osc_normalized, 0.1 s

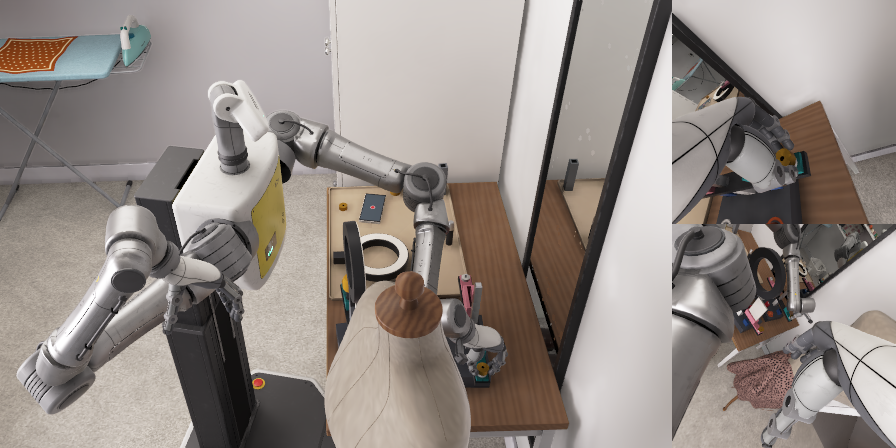R 129 -427 570, -3 -22 -97, 76 63 -17, 104, tips 9 -10 133, 25 112 135, 7 113 135, -11 113 131. L 658 -121 155, -2 0 -100, -88 -47 1, 24, tips 15 -31 134, 25 -69 135, 7 -74 135, -11 -44 71. Base. Camera 588 -1190 1515, -19 73 -65, 98 22 -4

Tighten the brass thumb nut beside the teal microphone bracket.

[0.000, 0.000, 0.000, 0.000, 0.000, 0.000, -1.00, 0.000, 0.000, 0.000, 0.000, 0.000, 0.000, 0.000, 0.000, 0.000, 0.000, 0.000, 0.000, -0.001, -0.001, -0.002, -0.002, 0.000, -0.300, 0.89, 0.001, -0.018, -0.010, -0.006, 0.013, -0.008, 0.001, 0.015, -0.008, 0.000, 0.000, 0.000, 0.000, 0.000, 0.000]
